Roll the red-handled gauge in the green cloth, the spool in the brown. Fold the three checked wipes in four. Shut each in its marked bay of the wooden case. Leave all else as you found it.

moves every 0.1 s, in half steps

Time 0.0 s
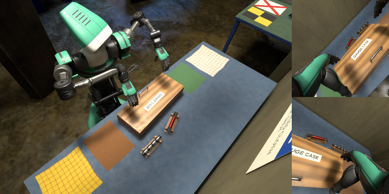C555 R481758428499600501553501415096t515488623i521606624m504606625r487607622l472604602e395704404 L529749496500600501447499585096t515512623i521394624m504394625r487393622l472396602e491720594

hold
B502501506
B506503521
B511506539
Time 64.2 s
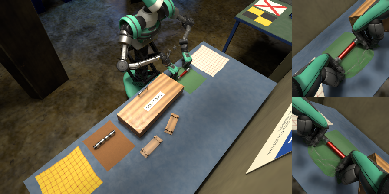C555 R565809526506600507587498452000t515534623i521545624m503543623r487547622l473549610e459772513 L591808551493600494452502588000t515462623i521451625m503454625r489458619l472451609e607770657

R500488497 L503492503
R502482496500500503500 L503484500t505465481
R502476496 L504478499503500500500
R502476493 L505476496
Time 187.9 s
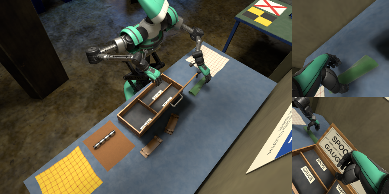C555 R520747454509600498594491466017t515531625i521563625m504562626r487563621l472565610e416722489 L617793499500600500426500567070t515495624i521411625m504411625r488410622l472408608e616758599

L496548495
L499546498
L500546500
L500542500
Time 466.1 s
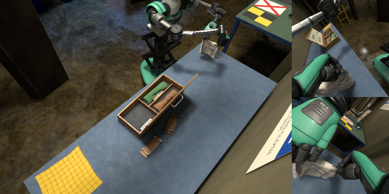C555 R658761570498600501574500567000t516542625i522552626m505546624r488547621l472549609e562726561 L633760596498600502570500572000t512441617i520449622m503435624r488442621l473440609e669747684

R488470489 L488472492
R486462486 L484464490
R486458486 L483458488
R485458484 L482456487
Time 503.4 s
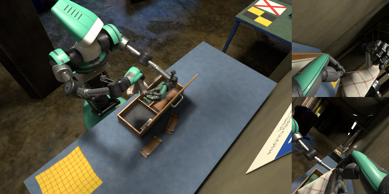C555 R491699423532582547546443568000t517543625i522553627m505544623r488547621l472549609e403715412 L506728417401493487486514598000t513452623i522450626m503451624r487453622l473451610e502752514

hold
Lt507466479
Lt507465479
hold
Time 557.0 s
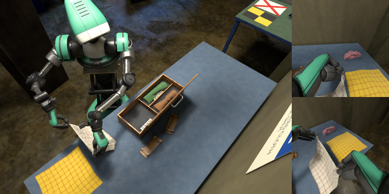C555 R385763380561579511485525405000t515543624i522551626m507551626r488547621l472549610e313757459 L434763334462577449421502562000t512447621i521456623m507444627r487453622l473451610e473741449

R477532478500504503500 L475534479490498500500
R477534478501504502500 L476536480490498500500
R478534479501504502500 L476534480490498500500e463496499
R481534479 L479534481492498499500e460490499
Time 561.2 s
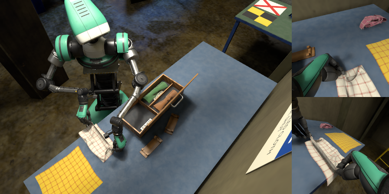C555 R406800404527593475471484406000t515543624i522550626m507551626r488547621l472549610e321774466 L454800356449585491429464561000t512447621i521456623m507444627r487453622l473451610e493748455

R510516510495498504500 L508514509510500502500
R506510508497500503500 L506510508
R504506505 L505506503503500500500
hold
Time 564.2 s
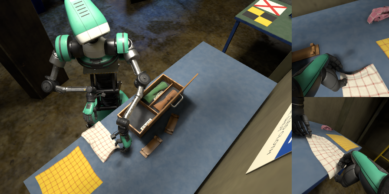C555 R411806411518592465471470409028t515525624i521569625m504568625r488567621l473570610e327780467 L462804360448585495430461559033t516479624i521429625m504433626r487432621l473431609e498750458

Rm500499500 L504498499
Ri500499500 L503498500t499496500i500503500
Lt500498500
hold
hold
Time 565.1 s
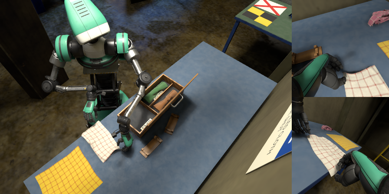C555 R412805414518592465471470409026t515526624i521568626m504567625r487568621l473570610e327780468 L465801360451587493428465560026t515474624i521433625m504433626r487432621l473430609e501749459

R493480523500494503500 L509452521490510485500
R487470513501486504500e473480496 L492450525488520482500
R481462502503482503500e461468493 L479448528485524481500
R479460496504480502500 L471446528485526481500
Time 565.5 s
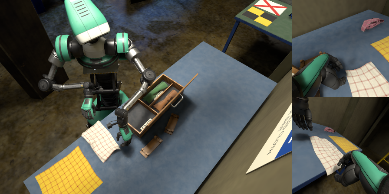C555 R409799416519593467481471406026t515526624i521568626m504567625r487568621l473570610e322777468 L463791366461592490434480572026t515474624i521433625m504433626r487432621l473430609e507746462

R479458494504478502500 L470444530485526481500e524476511
R479456494503476503500 L470446530485526481500
R478456492503478503500 L469446528485526481500
R478458492503478503500 L469450528488526482500
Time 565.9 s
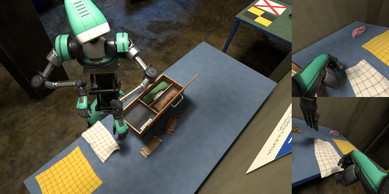C555 R405791415522594473496473404026t515526624i521568626m504567625r487568621l473570610e314769468 L457780371472595486447497584026t515474624i521433625m504433626r487432621l473430609e512742465

R481460492503480503500 L470452527487524484500
R483466495503484503500 L478460523489520486500
R489476496503488500500 L485470517491514489500
R492484496503492500500 L490480510495508494500
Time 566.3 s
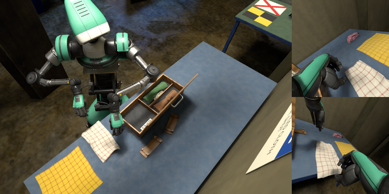C555 R402785414524594477507475404026t515526624i521568626m504567625r487568621l473570610e308763469 L454772375479596482458508590026t515474624i521433625m504433626r487432621l473430609e514740466

L494492505
L498496501500502500500
L500500500
hold
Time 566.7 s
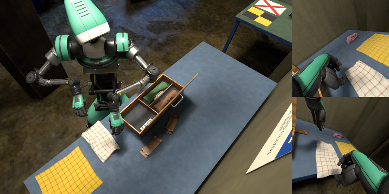C555 R402784414523595478508475403026t515526624i521568626m504567625r487568621l473570610e307762469 L453772376480596482459509591026t515474624i521433625m504433626r487432621l473430609e514739466

hold
R502502496500498500500 L497504497502500499500
R504506486501496502500 L494512492
R507510474504492505500 L486522483505502496500
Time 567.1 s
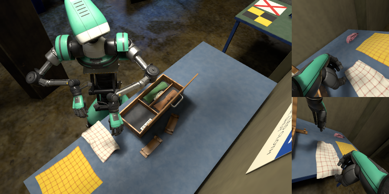C555 R402785412523595479510476403026t515526624i521568626m504567625r487568621l473570610e307762469 L452773375480596483459508591026t515474624i521433625m504433626r487432621l473430609e513740465

R512516464506488508500 L481534477506502495500
R514520453508484509500 L476542470507502492500e462502472
R517524448509482508500e521494472 L474550467507502492500
R516524446509482508500e523492471 L473550463508504491500
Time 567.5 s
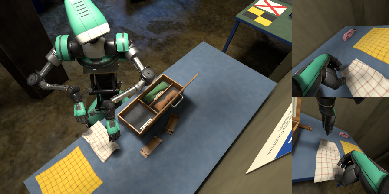C555 R405790403519597487522483404026t515526624i521568626m504567625r487568621l473570610e311762464 L448783368485598489461505592026t515474624i521433625m504433626r487432621l473430609e506741460

R516524446509482508500e527494470 L473550463509504492500
R518526446509482508500e533496471 L472550466509502492500
R517530448509482508500 L474552467507502492500
R514536453506486508500 L476552470505502493500
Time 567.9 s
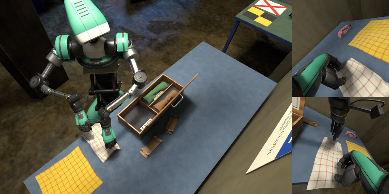C555 R408796392514599496535491407026t515526624i521568626m504567625r487568621l473570610e318761458 L442793361490599495464501593026t515474624i521433625m504433626r487432621l473430609e494743454

R510542461505490506500 L480558475503502495500
R510544474 L483554483
R507542484 L488548489
R504532492 L492536493
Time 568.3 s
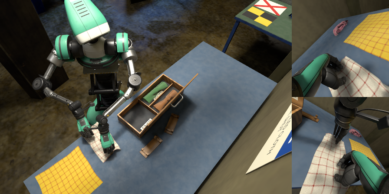C555 R410805387512599498538494408026t515526624i521568626m504567625r487568621l473570610e323763456 L439804358492600497464500593026t515474624i521433625m504433626r487432621l473430609e485747452

R499520496 L496520495
R499508498 L497510500500500500500
hold
R500500500
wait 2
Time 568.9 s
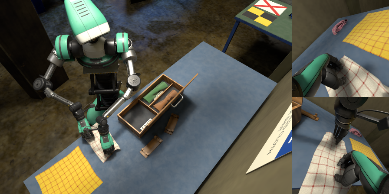C555 R410807386512599498538493408026t515526624i521568626m504567625r487568621l473570610e323764456 L439806358492600497464500593026t515474624i521433625m504433626r487432621l473430609e483748452

R500502500 L500502500
R500506500 L500506500
R501510502 L500510500
R501510502 L500508500
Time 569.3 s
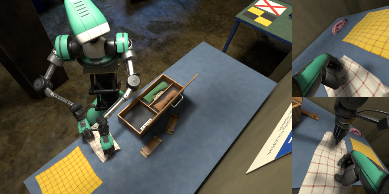C555 R410808386512599498538493408026t515526624i521568626m504567625r487568621l473570610e323764456 L439808357492600497464500593026t515474624i521433625m504433626r487432621l473430609e483749452

L498506501
R500504500
L500502500
R500502500 L500502500
R500502500
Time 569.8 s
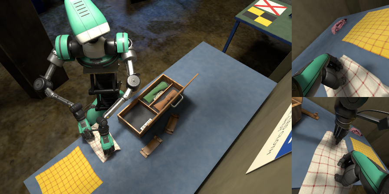C555 R410809386512599498538493408026t515526624i521568626m504567625r487568621l473570610e324765456 L439808357492600497464500593026t515474624i521433625m504433625r487432621l473430609e482749452

hold
L500502500
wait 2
R499502498 L499502498
R496502495 L493502495
R492502491 L491500492m501499500
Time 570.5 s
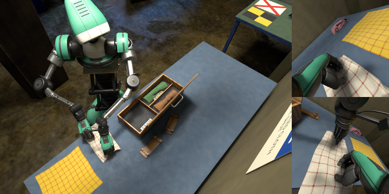C555 R410809386512599498538493408026t516526624i521568626m504567625r487568621l473570610e324765456 L438808357492600497464500593026t515474624i521433625m504434625r487432621l473430609e482749452

R490502490t499501500 L490500490
R488502489 L491500489
R488502489 L490500490
R488502489 L490500490
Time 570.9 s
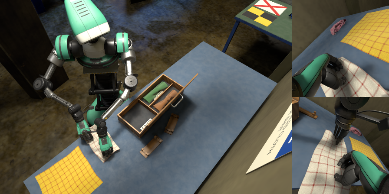C555 R408809384512599498538493408026t516527624i521568626m504567625r487568621l473570610e323764456 L437809355492600497464500593026t515474624i521433625m505433625r487432621l473430609e478749451

R490502490t498500500 L490500490m499499501
R491502492 L491500492
Rt497500500 Lm499499501
L499500498m500498501
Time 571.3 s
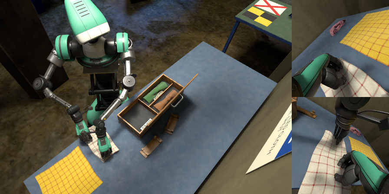C555 R407809383512599498538493408025t515527624i521568626m504567625r487568621l473570610e323764456 L435808354492600497464500593026t515474624i521433625m504433625r487432621l473430609e475748451

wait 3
Rt497499500
hold
R499500498t497495500i500503500m500504500r500504500l500504500 L500498500t500504500i500496500m500494500r500496500l500496500
R499494498t498488500i500509500m500509501r500510500l500509500 L500490500t500509500i500490500m500487500r500491500l500491500
R499482498t498486500l500509500 L500474500t500509500i500491500m500486499l500491500
R500460500t500488500m500506500 L500452500m500494500
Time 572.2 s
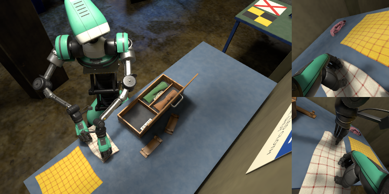C555 R406808383512599498538494408042t513518624i521575626m504574626r487576621l473577610e322763456 L435806354492600497464500593042t515481624i521425625m504422625r487425621l473423609e476748451

R500442503t502498500 L501434504m500501500
R501430507t502502500 L501422514499502498500
R500430510497500500500 L502424524494504499500
R500438516492498496500t501502500 L502442532483510498500
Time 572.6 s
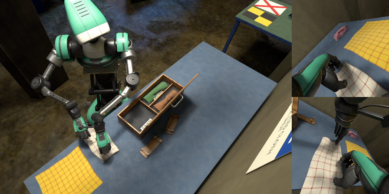C555 R407795384512599497538492408046t514516624i521576626m504577625r487578621l473579610e321760455 L435792356492600495465502594045t515483624i521423625m504423625r487423621l473421609e482743451

R499456518485498494500 L506464539475516497500e582496521
R498470520478496492500 L505480547472520497500
R498480520474496490500 L506484555472522500500
R498482520473496489500 L504488559472522500500
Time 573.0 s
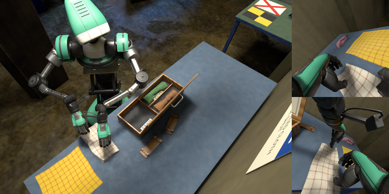C555 R406787387518597483539477411045t515516624i521576626m504577625r487578621l473579610e315760459 L436786365492597477478521595045t515483624i521423625m504423625r487423621l473421609e499744456

R499484521474496490500e468504531 L507488559470520498500
R499484521474496490500 L505490557472520497500
R498486523473496489500 L505490557472522497500
R498488523473496489500 L505490557472522500500
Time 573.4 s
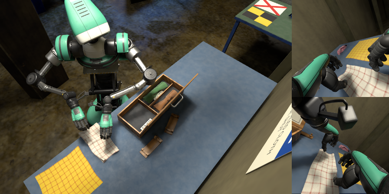C555 R406784390526590466539458418045t515517624i521576626m504577625r487578621l473579610e309761466 L437783376489590458492541591045t515483624i521423625m504423625r487423621l473421609e512746466

R497488525473496489500 L507488559472520500500e551508551
R500488526473496489500 L508490558470520498500e547506552
R497488525473496489500 L507490556470520498500e544508554
R499490524474496490500 L507492556470520498500e542510556
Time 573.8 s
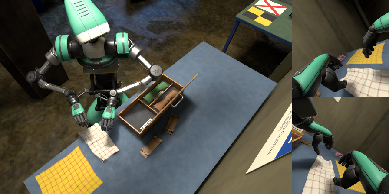C555 R407781395534580450538440430045t515517624i521576626m504577625r487578621l473579610e305765474 L438780387483580442505560580045t515483624i521423625m504423625r487423621l473421609e522748477

R498488523474496490500 L507490556470520498500
R498488523473496489500 L507492556470522498500
R498488523473496489500 L507490553470520498500
R499492521477496490500 L506494549475518497500
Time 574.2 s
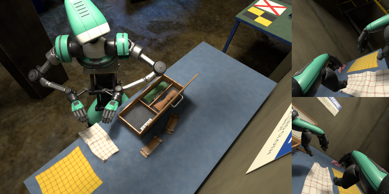C555 R406778399541566437535425444045t515517624i521576626m504577625r487578621l473579610e303770483 L439777399475566429517575564045t515483624i521423625m504423625r487423621l473421609e529750489

R498494517481498492500 L506494542479516499500
R499496511485498494500 L504496527484512500500
R499498506 L503498516
R498498501496500498500 L501500507497502500500
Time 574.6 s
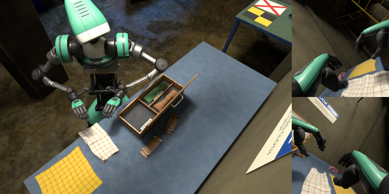C555 R406776402545557432532418453045t515517624i521576626m504577625r487578621l473579610e304775489 L440776405469558425522581554045t515483624i521423625m504423625r487423621l473421609e532750495

R500498500
L500500500
hold
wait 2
L500500497
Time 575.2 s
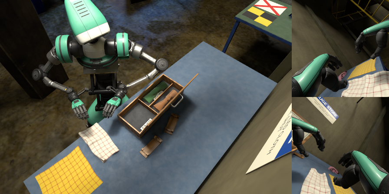C555 R407776402545557431532418453045t515517624i521576626m504577625r487578621l473579610e304775490 L440776405469558425522582553045t515483624i521423625m504423625r487423621l473421609e532750496

hold
hold
L500498500
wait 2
B500498501
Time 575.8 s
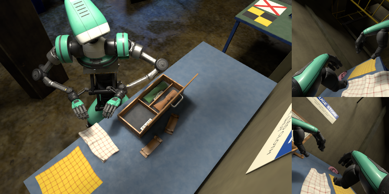C555 R407776402545557431532418453045t515517624i521576626m504577625r487578621l473579610e304775490 L440776405469558425522582553045t515483624i521423625m504423625r487423621l473421609e532750495

B499493505
B498487512
B497480518
B497473523
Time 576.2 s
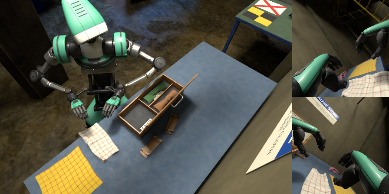C555 R405776402548557433534418454045t515517624i521576626m504577625r487578621l473579610e301775487 L438776406472558423520582554045t515483624i521423625m504423625r487423621l473421609e528750499

B496467528
B495462534
B495456538
B495451542
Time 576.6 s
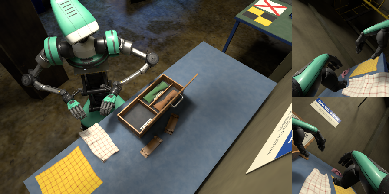C555 R401776403554557438538418458045t515517624i521576626m504577625r487578621l473579610e289775477 L434776410479558421515582556045t515483624i521423625m504423625r487423621l473421609e515750510

B495448546
B494445549
B494442551
B494439553
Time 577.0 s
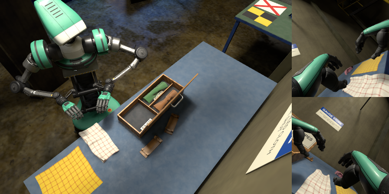C555 R396776402562557446544418464045t515517624i521576626m504577625r487578621l473579610e275775461 L427776414491558419507582557045t515483624i521423625m504423625r487423621l473421609e494750525

B494438554
B494438554
B494438554
B494439553
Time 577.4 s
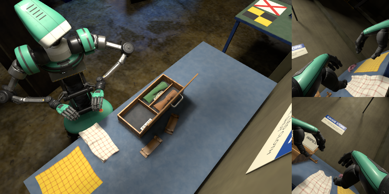C555 R389776401570557456549418471045t515517624i521576626m504577625r487578621l473579610e261775440 L418776417503558418498582558045t515483624i521423625m504423625r487423621l473421609e468750537

B494441551
B494444549
B494447547
B495451543
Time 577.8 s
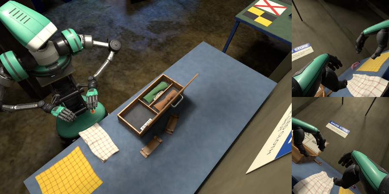C555 R384776399575557467552418478045t515517624i521576626m504577625r487578621l473579610e252775419 L410776419515558420490582557045t515483624i521423625m504423625r487423621l473421609e442750545

B495455539
B495461534
B496466530
B497472524
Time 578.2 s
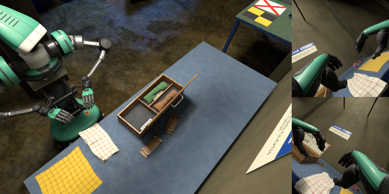C555 R381776397578557474554418483045t515517624i521576626m504577625r487578621l473579610e247775404 L405775419522558422485582556045t515483624i521423625m504423625r487423621l473421609e424750548

B497478519
B498486513
B499492507
hold
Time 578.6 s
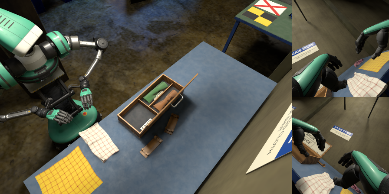C555 R380776396579557476554418484045t515517624i521576626m504577625r487578621l473579610e245775397 L403776419525558422483582555045t515483624i521423625m504423625r487423621l473421609e416750548

hold
hold
hold
hold
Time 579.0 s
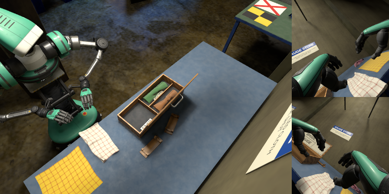C555 R380776396579557476555418485045t515517624i521576626m504577625r487578621l473579610e245775397 L403776419525558422483582555045t515483624i521423625m504423625r487423621l473421609e416750548

R500506500t500495500i500505500m500505500r500505500l500505500 L500506500t500505500i500495500m500495500r500495500l500496500
R501514502500500497500 L500514500497500500500
R503528500498502494500 L502528499493498498500l500496500
R504538502497502490500 L500540497489498496500
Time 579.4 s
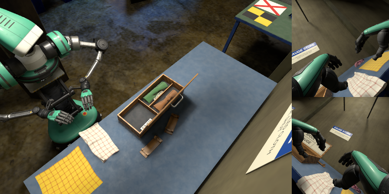C555 R380780396580554475552416485054t515512624i521581626m504582625r487582621l473584610e245779401 L404780419526555421483583553054t515488624i521419625m504418625r487418621l473416609e416752548

R504550502497502487500 L500552497489498496500
R504556502497502487500e509574613 L499556496486498496500
R503556500497504490500e511558599 L500552497487496497500
R503550500497504493500e510530556 L500546497489496496500
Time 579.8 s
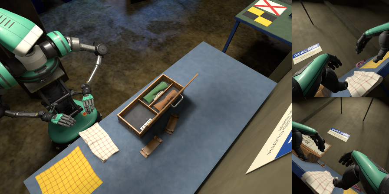C555 R381790396584547473545412486055t515512624i521581626m504582625r487582621l473584610e246792420 L404790418529547417484588545055t515488624i521419625m504418625r487418621l473416609e413760545

R504544502497502493500e507504505 L500544497492498496500
R507548502497500490500e508486462 L499548493490498498500
R509554498497500490500 L502556490490498498500
R512556496 L506558488
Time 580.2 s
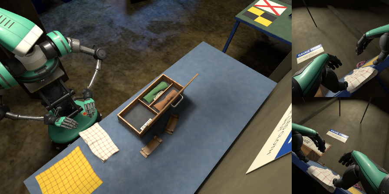C555 R383801396587541472539409487055t515512624i521581626m504582625r487582621l473584610e248791417 L404800417531541414486591538055t515488624i521419625m504418625r487418621l473416609e411766540

R517556492499500498500 L509558485
R521554491 L511554481e492520465
R524550488 L511550478
R527536483 L515536470
